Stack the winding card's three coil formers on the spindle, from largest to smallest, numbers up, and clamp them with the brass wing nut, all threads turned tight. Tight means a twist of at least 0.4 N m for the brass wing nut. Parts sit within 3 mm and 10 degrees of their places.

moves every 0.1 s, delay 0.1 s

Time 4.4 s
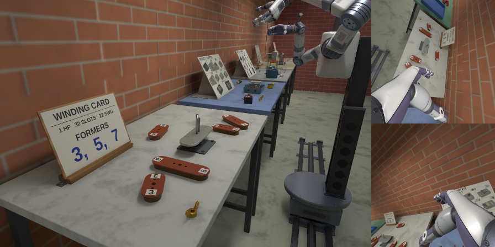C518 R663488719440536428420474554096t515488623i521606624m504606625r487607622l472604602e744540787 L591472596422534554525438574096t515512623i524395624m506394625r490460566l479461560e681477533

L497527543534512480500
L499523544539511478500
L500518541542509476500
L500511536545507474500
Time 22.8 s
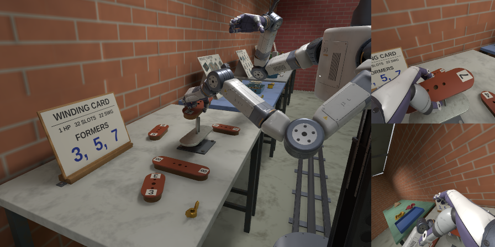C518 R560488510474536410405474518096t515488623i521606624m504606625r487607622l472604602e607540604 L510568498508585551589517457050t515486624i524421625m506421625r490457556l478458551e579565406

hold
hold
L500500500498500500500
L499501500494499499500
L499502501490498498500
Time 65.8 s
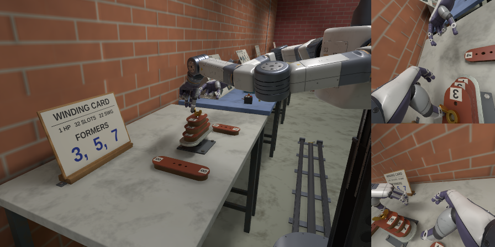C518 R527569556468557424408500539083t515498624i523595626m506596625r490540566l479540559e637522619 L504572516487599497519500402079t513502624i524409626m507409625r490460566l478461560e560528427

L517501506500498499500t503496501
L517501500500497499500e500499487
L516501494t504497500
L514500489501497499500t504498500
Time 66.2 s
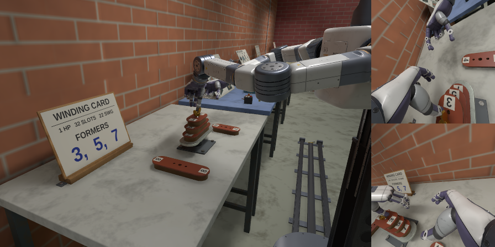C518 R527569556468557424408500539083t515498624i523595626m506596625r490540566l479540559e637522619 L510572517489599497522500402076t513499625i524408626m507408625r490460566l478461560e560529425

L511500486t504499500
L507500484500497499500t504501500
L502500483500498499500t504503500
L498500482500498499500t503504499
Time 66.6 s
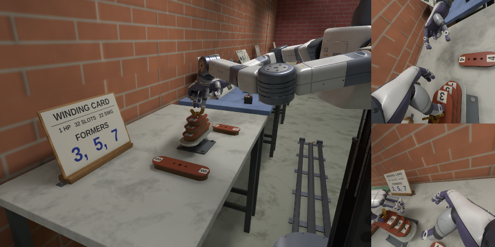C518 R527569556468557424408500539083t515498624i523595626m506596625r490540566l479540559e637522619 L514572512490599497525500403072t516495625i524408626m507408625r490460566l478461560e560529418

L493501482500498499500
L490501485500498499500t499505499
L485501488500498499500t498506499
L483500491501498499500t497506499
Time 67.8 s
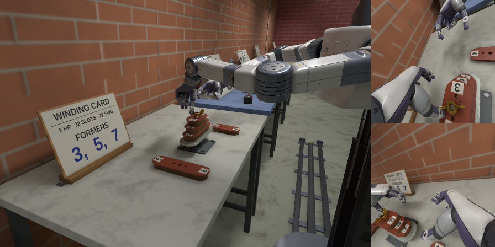C518 R527569556468557424408500539083t515498624i523595626m506596625r490540566l479540559e637522619 L500572510493600497532500405080t512503624i524408626m507408625r490460566l478461560e560528424

Lt500494501
Lt502494501
Lt502494501
L500500502500499499500t503494501
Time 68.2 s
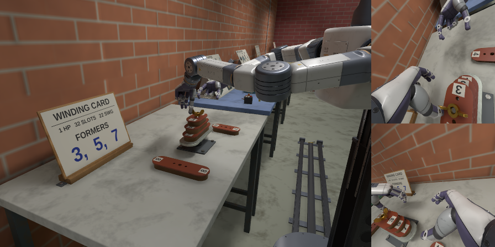C518 R527569556468557424408500539083t515498624i523595626m506596625r490540566l479540559e637522619 L500572511493600497533500405077t512500624i524408626m507408625r490460566l478461560e560528425

L501501508501497498500t503495500
L502501513501495498500
L505501515501493497500t503496500e500496508
L508500513501493497500t503497500
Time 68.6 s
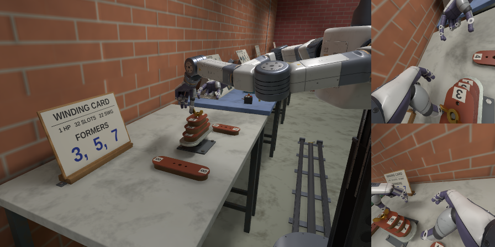C518 R527569556468557424408500539083t515498624i523595626m506596625r490540566l479540559e637522619 L501572513495600498537500407075t513498624i524408626m507408625r490460566l478461560e560528427

L512500510502493497500
L514500505502493498500t504499501
L515500499501492498500
L515500495500492499500t504501501
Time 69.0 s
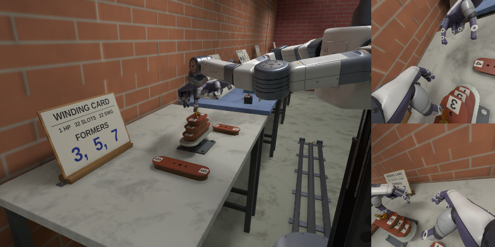C518 R527569556468557424408500539083t515498624i523595626m506596625r490540566l479540559e637522619 L505572517499600500545500411072t514495624i524408626m507408625r490460566l478461560e560528427

L513501491500493499500t504502500
L511501487500493500500t503503500
L507501483500493500500t503504499
L504501481500493500500t502505499
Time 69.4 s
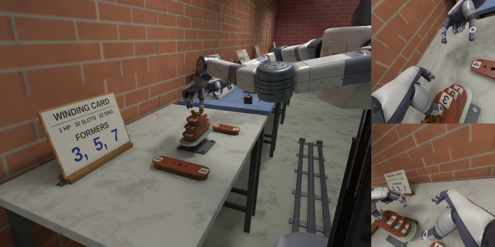C518 R527569556468557424408500539083t515498624i523595626m506596625r490540566l479540559e637522619 L510572513500600500553500415072t516495625i524408626m507408625r490460566l478461560e560528421

L498500480500493500500t501505499
L493500480500493500500t499505499
L489500482500493500500t498505499
L485500485500493500500t497505499e500496494
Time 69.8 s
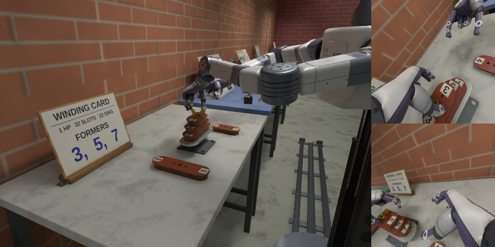C518 R527569556468557424408500539083t515498624i523595626m506596625r490540566l479540559e637522619 L509572506500600500561500421075t519498624i524408626m507408625r490460566l478461560e561528414

L482500489500493500500t496504500e499495500
L480500492500493500500t495503500
L480500497500493500500
L481500502500493500500t494498500
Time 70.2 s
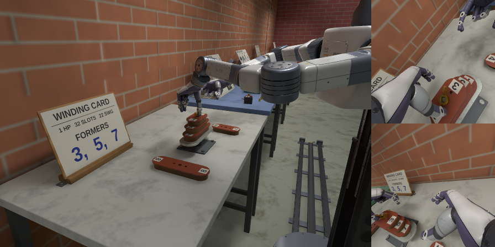C518 R527569556468557424408500539083t515498624i523595626m506596625r490540566l479540559e637522619 L502573502500600500568500427080t518503624i524408626m507408625r490460566l478461560e560527413

L482500507500493500500
L485500511500493500500t495495500
L489500514500493501500t497494500
L494500515500494501500t499493501
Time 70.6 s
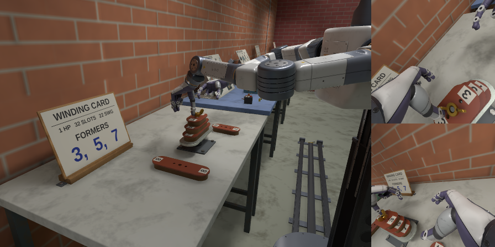C518 R527569556468557424408500539083t515498624i523595626m506596625r490540566l479540559e637522619 L496573505500600500575500434080t512503624i524408626m507408625r490460566l478461560e560526419

L499500516500494500500t501494501
L503500516500493500500t502494501
L507500514500492500500t503495501
L511500511500493500500t504496501
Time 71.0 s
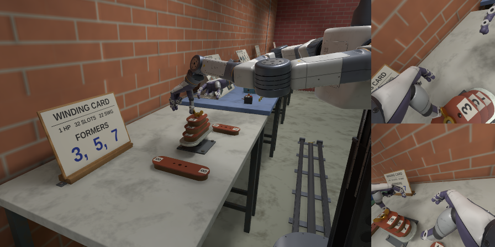C518 R527569556468557424408500539083t515498624i523595626m506596625r490540566l479540559e637522619 L496573510500600500580500441075t511498624i524408626m507408625r490460566l478461560e560526425

L515500507500493500500t505497501
L517501502500493500500t506499500
L517501497500493500500t506501500e500498489
L516501492500493500500t505503500e499497488
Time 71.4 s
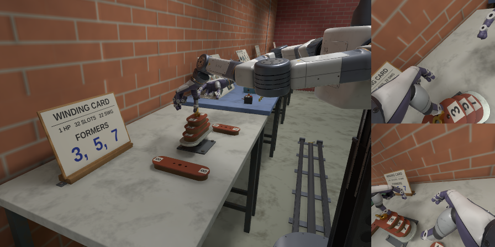C518 R527569556468557424408500539083t515498624i523595626m506596625r490540566l479540559e637522619 L501573512500600500586500448071t514493625i524408626m507408625r490460566l478461560e560526426

L514501488500493500500t504504500
L512501485500492500500t502505500
L507501482500492500500t501506499
L503501480500493500500t500506499
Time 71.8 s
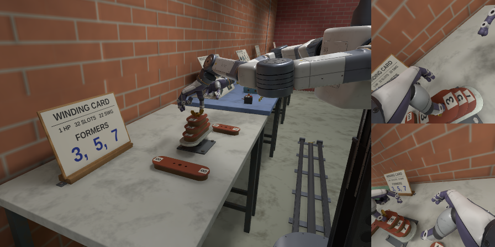C518 R527569556468557424408500539083t515498624i523595626m506596625r490540566l479540559e637522619 L506573508500600500590500457072t518495625i524408626m507408625r490460566l478461560e560525420

L497501479500493500500t498506499
L493500480500493500500t497505499
L489500483500493500500t496504499
L488500486500494500500t495503499
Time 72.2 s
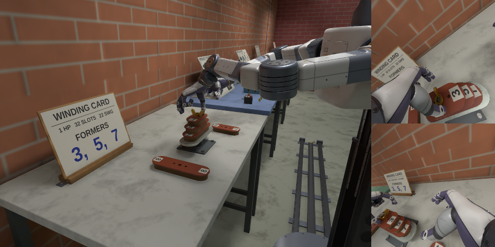C518 R527569556468557424408500539083t515498624i523595626m506596625r490540566l479540559e637522619 L505573501500600500594500466077t519500624i524408626m507408625r490460566l478461560e560526415

L491500491t494501500
Lt494499500
Lt494497501
Lt495496501
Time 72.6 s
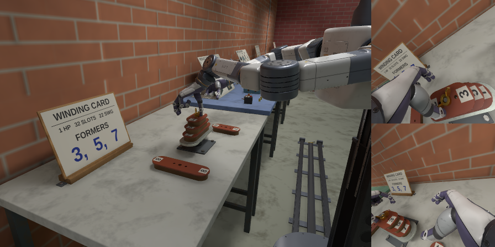C518 R527569556468557424408500539083t515498624i523595626m506596625r490540566l479540559e637522619 L502573498500600500595500470080t516503624i524408626m507408625r490460566l478461560e560526414

Lt495495501
Lt496495500
Lt497495500
Lt498495500
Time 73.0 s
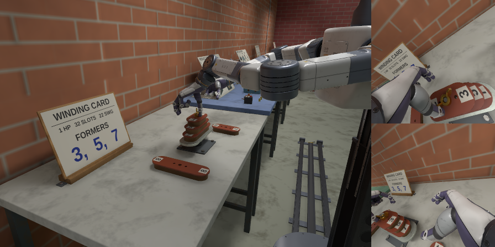C518 R527569556468557424408500539083t515498624i523595626m506596625r490540566l479540559e637522619 L502573498500600500595500470078t513501624i524408626m507408625r490460566l478461560e560526414

Lt499495500
hold
Lt500496500
hold
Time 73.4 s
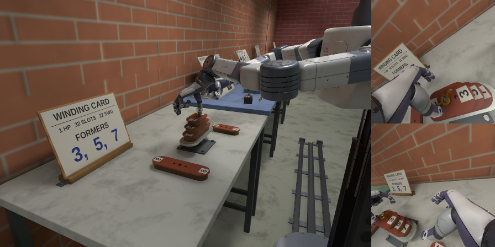C518 R527569556468557424408500539083t515498624i523595626m506596625r490540566l479540559e637522619 L502573498500600500595501470076t513499624i524408626m507408625r490460566l478461560e560526414

L497500499
L492500498500498500500t500496500
L486499497500495499500t501496500
L483500500500494499500
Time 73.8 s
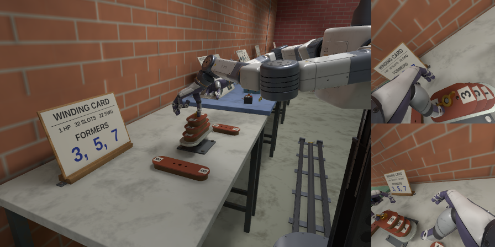C518 R527569556468557424408500539083t515498624i523595626m506596625r490540566l479540559e637522619 L500573497500600500596500471076t514499624i524408626m507408625r490460566l478461560e560526414

L483500502500494500500
L485500506500494500500
L487500509500494500500
L491500513500494500500t501496501e499495521
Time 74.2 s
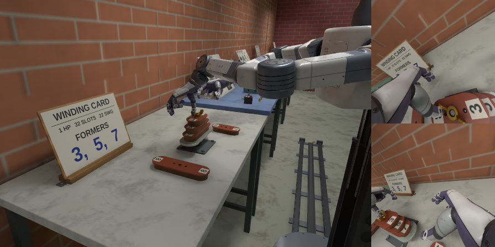C518 R527569556468557424408500539083t515498624i523595626m506596625r490540566l479540559e637522619 L494573498500600500598500479076t513499624i524408626m507408625r490460566l478461560e560525419

L495500515500494501500
L500500515500494501500t503497501
L504501514499494500500
L507501512499493500500t504500501
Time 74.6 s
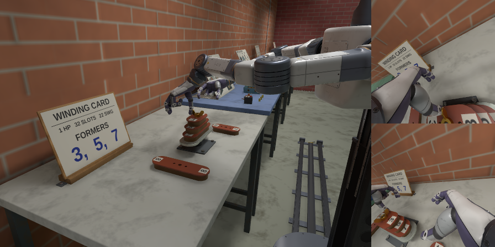C518 R527569556468557424408500539083t515498624i523595626m506596625r490540566l479540559e637522619 L493573503500600500599500486073t513496624i524408626m507408625r490460566l478461560e559524426

L511501511500494500500
L514500508500494500500t504502500
L516500505500494500500t502503500i500499500
L518500500500493500500t501498500i500501500m500503500r500500499l500500499
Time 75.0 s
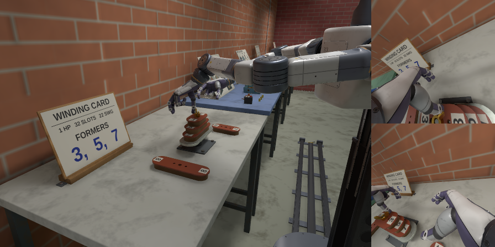C518 R527569556468557424408500539083t515498624i523595626m506596625r490540566l479540559e637522619 L496573506500600500600500493072t514495625i524408626m507408625r490460566l478461560e560524430

L520501496500493500500t500493500i500504500m500506500r500500497l501500497
L519501491500494500500t501487499i500508500m500508499
L518501488500494500500t500492499r500500497
L514501484501494500500t501488498i499510500m500510499r500500497l501500498e499499483
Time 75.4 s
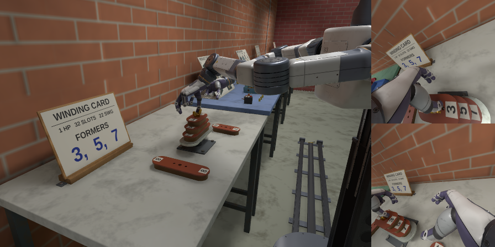C518 R527569556468557424408500539083t515498624i523595626m506596625r490540566l479540559e637522619 L504573505500600500600500503055t516484625i524413626m507415625r490460563l479461557e560525428

L511502482502494500500i500509499m500509499l501500498
L506501480503494500500t498508500i500502500m500501501r500500502l500500502
L502501479503494500500t495508501i501501500m500500501l500500502
L497501478502494500500t492509501l500501503
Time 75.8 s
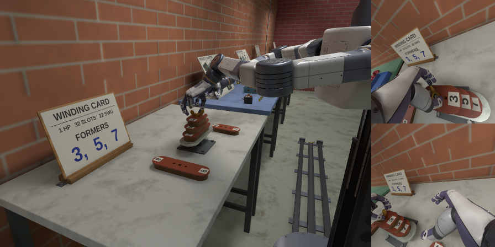C518 R527569557468557424408500539083t515498624i523595626m506596625r490540566l479540559e637522619 L507573500499600503600500510041t521478624i523422625m506423624r490460562l479461556e560525421

L496501483502495500500t495501500i500501500r500500503l500500502
L499501493t496492499i500503500m500502500r500500501l500500501
L502500502t498485498i499505499m500504499r500499498l500499498
L505500508t499480497i499507499m500507498r500500497
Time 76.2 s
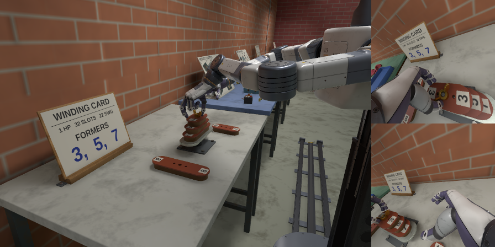C518 R527569556468557424408500539083t515498624i523595626m506596625r490540566l479540559e637522619 L507573495499600506599500517048t517485625i524422626m507422625r490460565l479461559e560526416

L505500509t500487498i499504499m500504499r500500497l501500497
L505500509t501488497i500503499m500503499r500500497l501499498
L505500508t502495499i500499500m500499500r500500497l501499498
L504500507t503493499i500501500m500501500r500500497l500500498
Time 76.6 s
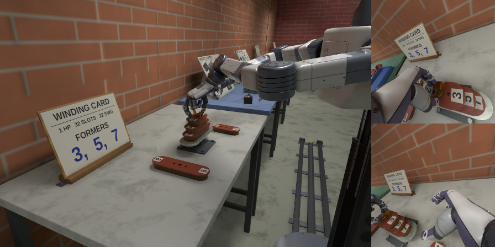C518 R527569556468557424408500539083t515498624i523595626m506596625r490540566l479540559e637522619 L510574497499600506599500517030t513473623i523428624m506427624r490460561l479460555e560527418

L503499506i500501500r500500497l500500498
L502499504t504489498i500507499m500507499l500500498
Li500507499m500507499r500499498l500499498
Lt502490497i500506499m500507499l500499498
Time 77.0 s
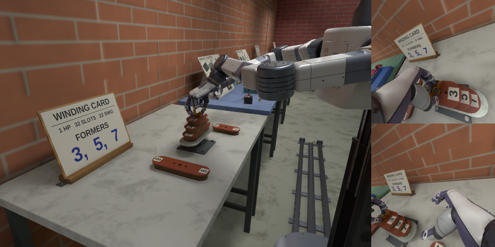C518 R528569556468557424408500539083t515498624i523595626m506596625r490540566l479540559e637522619 L511573499499600506599500516022t514468622i523431624m506431623r491460558l479460553e560527420

Lt502496499i500502500m500502500r499499499
L498501500t501501501i500499501m500498502r499498500l500499500
L498501500498505500500r499499502l500500502
L498501501495512500500t501499501i500500501m500499501l500501503
L498501501494517500500t501497500i500502500m500501500r500501503
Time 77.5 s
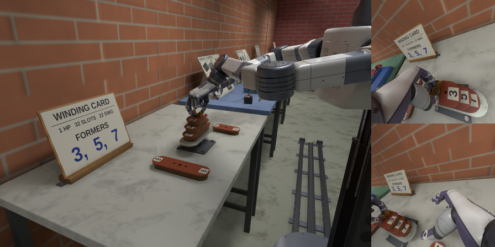C518 R527569556468557424408500539083t515498624i523595626m506596625r490540566l479540559e637522619 L511573499499600505599500515021t514469623i523433624m507433624r490458558l478458552e560527419

L498501501496520500500t500504501i501500501m500500501r500501504l501502504e500494490
L498501500499521500500t500505501m500500501l500501503
L498501499500515500500t500505501
Lr500500502l500500502
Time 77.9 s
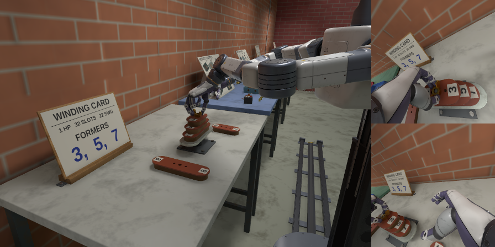C518 R527569556468557424408500539083t515498624i523595626m506596625r490540566l479540559e637522619 L511573499500600500600500490025t515472624i524433625m507433625r490459562l478461556e560525416

Lt500501500r500500502
Lt500499500r500500502l501500502
L500500501500503500500r500500502
L500500500500510500500
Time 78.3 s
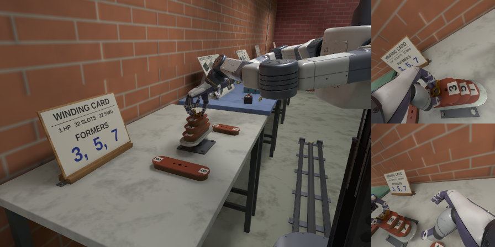C518 R527569556468557424408500539083t515498624i523595626m506596625r490540566l479540559e637522619 L510573499500600500599500484027t515475625i524433626m507433625r490459564l478461558e560525415

L499500500500518500500
L499500500500525500500
L499500501500528500500
L499500501500530500500
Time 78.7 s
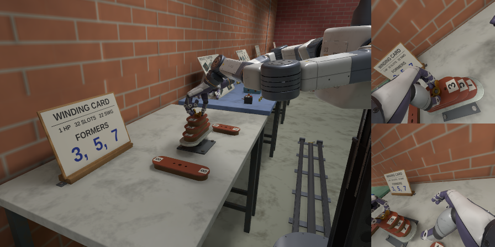C518 R527569556468557424408500539083t515498624i523595626m506596625r490540566l479540559e637522619 L510573499500600499594500465026t515474625i524433626m507433625r490459566l479461559e560525411

L499500501501531500500
L499500501501531500500e501499492
L499500501500529500500
L500499501500525500500t499499499i500501499
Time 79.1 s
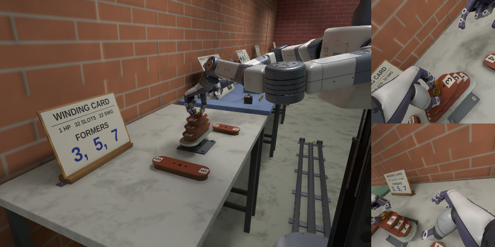C518 R527569556468557424408500539083t515498624i523595626m506596625r490540566l479540559e637522619 L510574499500600500573500431027t515474625i524433626m507433625r490459566l479461559e561526407

L500499501500522501500
L500500501499521502500t499498499
L500499501498521504500
L501499501497520506500
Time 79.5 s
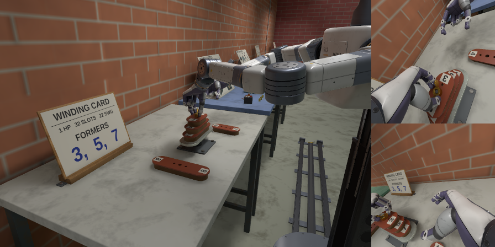C518 R527569556468557424408500539083t515498624i523595626m506596625r490540566l479540559e637522619 L510573500499600500548500413027t516475624i524433625m507433625r490459566l479461559e561527407

L501499501497520508500
L501499501497520508500t498497500
L501499501498521509500
L501499501498521509500
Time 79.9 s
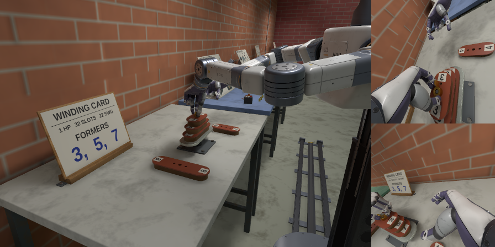C518 R527569556468557424408500539083t515498624i523595626m506596625r490540566l479540559e637522619 L510573500489599498524500403027t516475624i524433625m507433625r490459566l479461559e561527408

L501499500499521509500t497496499i499501501e500501500
L501499500500520509500
L500499500501520509500t496496499
L500499500501521509500t495496499i500502500
